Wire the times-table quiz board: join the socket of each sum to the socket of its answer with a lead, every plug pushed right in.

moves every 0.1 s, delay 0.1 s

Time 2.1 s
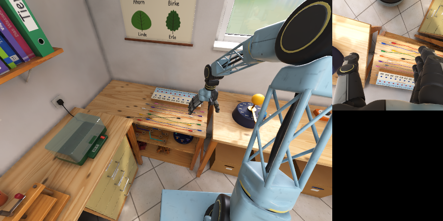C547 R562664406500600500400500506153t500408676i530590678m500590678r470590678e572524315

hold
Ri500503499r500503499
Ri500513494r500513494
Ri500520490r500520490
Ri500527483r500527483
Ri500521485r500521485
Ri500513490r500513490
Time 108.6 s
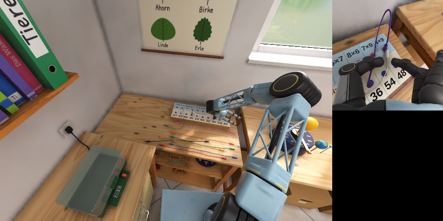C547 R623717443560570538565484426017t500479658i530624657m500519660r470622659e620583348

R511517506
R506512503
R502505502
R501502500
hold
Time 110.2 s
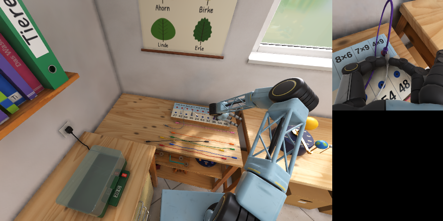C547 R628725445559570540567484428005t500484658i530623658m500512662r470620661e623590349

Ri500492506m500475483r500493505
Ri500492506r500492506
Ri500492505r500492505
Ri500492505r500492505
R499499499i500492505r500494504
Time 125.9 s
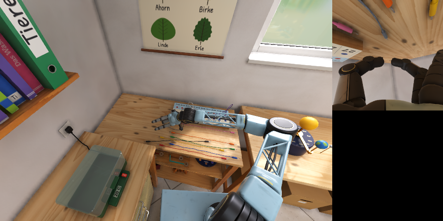C547 R501714428448570549422485439017t500479658i530624657m500519660r470625657e639642344

R501507499
R502516498500499500500
R503526497500498500500
R502531497500497501500
R501533498
R500531500
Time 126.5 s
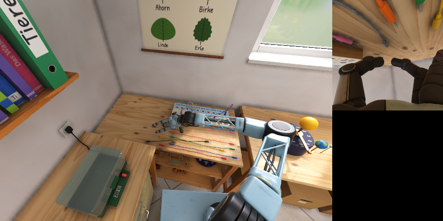C547 R502724427446570547424484437017t500479658i530624657m500519660r470625657e639648343

R498524501
R497515502
R498507501
hold
hold
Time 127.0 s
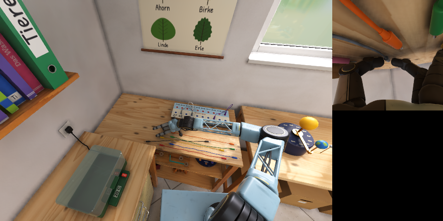C547 R501734428446569547425484436017t500479657i530624657m500519660r470625657e638656343

R499500500t500502500m500497500
R499499500t500504500m500495500
Rm500495500
R500499500t500504500m500495500
Rt500503500m500495500
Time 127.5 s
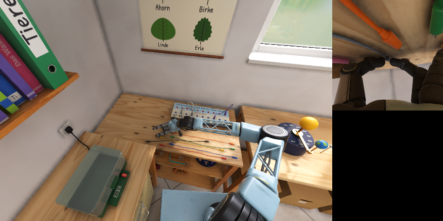C547 R501734428446570547425484436010t500482657i530624657m500515660r470625657e638655343

Rt500503501m500495500
R500500500t500499500m500499499
Rt500504497i500498501m500491494r500498502
Rt500510493i500495505m500483488r500494505
Rt500514491i500492507m500478485r500492507
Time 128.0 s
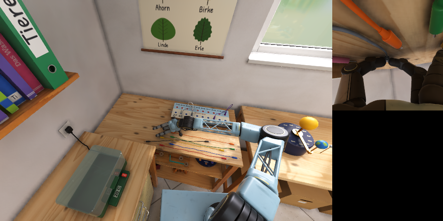C547 R501734428446570547425484436005t500484658i530623658m500512660r470625657e638655343

Ri500492506r500492506
Rt500515491i500492506m500477485r500492506
Ri500492505r500492506
Ri500492505r500492505
R500499500i500492505r500492505
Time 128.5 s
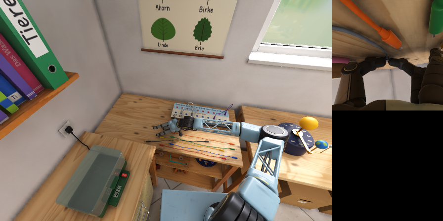C547 R501734428445570547425484436005t500484658i530613666m500512660r470613667e638655343

R500491500501500499500i500492505r500494504
R500481500502499498500i500492505r500493504
R500470500504496494500i500492505r500495503
R501464501507492489500
R504462502510489483500e493448512
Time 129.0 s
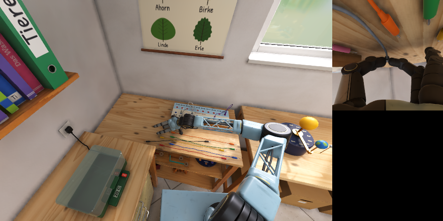C547 R501727427447570547426488434005t500484658i530603673m500512660r470602674e638648344

R507463502511488480500
R512465503512488479500
R515468504511488478500
R520470505511489477500
R525472507510490476500
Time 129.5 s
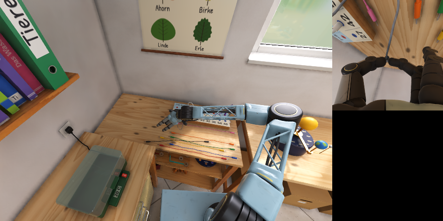C547 R506709429462576552443526422005t500484658i530600675m500512660r470601674e633618349

R530476508509491475500
R534480509507492474500
R537483510506492473500
R540487510505493473500
R542490511503494473500e476461496
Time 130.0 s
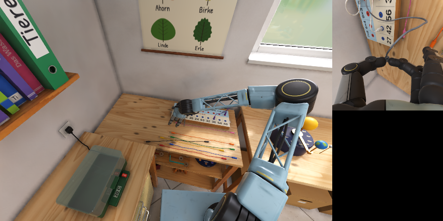C547 R523697433488579560477557421005t500484658i530600675m500512660r470601674e623587348

R544493512500495473500e475467497
R544496513498495474500
R545498513497496474500
R546500513495498475500
R547501514493499475500
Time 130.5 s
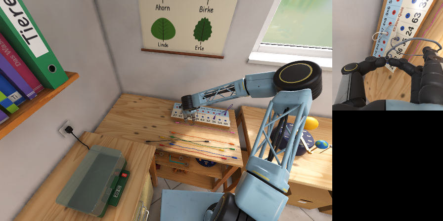C547 R544693438515578561511560421005t500484658i530600675m500512660r470601674e611570346

R547503514491500477500e479497511
R548505515489501478500e482504513
R549508517488503480500m500476484r500499500e484511516
R549511518487506482500e485517518
R548516520486508485500e487526522
